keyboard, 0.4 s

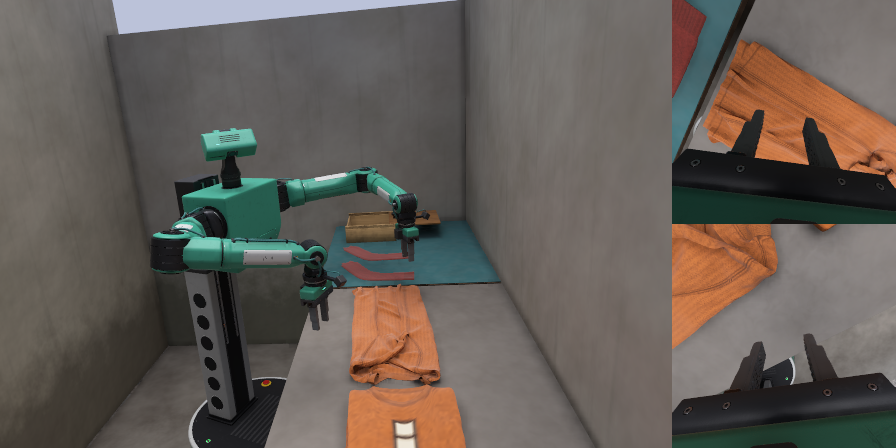R -98 660 1269, 2 100 0, -45 1 -89, 46. L 223 657 1740, 1 100 1, 30 0 -95, 46. Base. Camera 840, -2 28 96, 100 8 0

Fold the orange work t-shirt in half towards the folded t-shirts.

R> d20 f10 w85 k1 q3 l1 L> d4 f11 w13 e4 l1
